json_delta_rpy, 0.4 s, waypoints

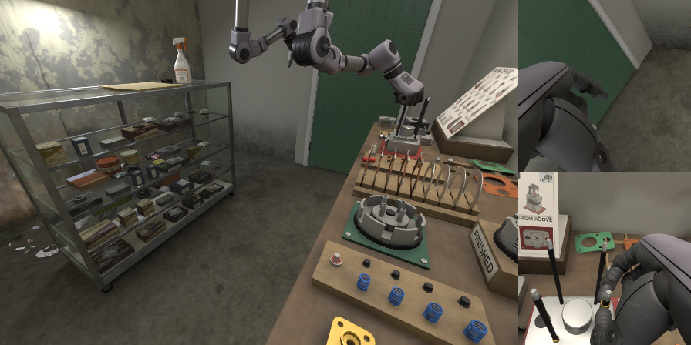R 402 -373 991, 43 11 -89, 10 -99 -7, 0, tips 15 33 108, 21 52 110, 5 44 67, -12 42 59, -28 39 54. L 430 315 1120, 0 0 -100, -100 0 0, 71, tips 15 12 123, 26 -104 124, 5 -44 75, -11 -40 66, -27 -38 60. Base. Camera -556 -788 1143, 49 74 -46, 84 -54 1

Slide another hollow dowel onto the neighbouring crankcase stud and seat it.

{"right": {"position": {"x": 0.0, "y": 0.2, "z": -64.9}, "rotation": {"roll": 0.0, "pitch": -0.1, "yaw": 0.0}, "thumb": {"thumb_x": 1.0, "thumb_y": 3.3, "thumb_z": -1.1}, "index": {"index_x": 0.0, "index_y": -4.1, "index_z": -2.2}, "middle": {"middle_x": 0.0, "middle_y": 0.0, "middle_z": -0.8}, "ring": {"ring_x": 0.0, "ring_y": 0.0, "ring_z": 0.1}, "little": {"little_x": 0.0, "little_y": 0.0, "little_z": 0.1}}, "left": {"position": {"x": 0.1, "y": 0.4, "z": 0.2}, "grip": 0.75, "thumb": {"thumb_x": 0.0, "thumb_y": -0.3, "thumb_z": 0.1}, "index": {"index_x": 0.1, "index_y": 0.0, "index_z": 0.0}, "middle": {"middle_x": 0.0, "middle_y": 0.0, "middle_z": -0.1}, "ring": {"ring_x": 0.2, "ring_y": 0.0, "ring_z": -0.1}, "little": {"little_x": 0.1, "little_y": 0.0, "little_z": -0.1}}}
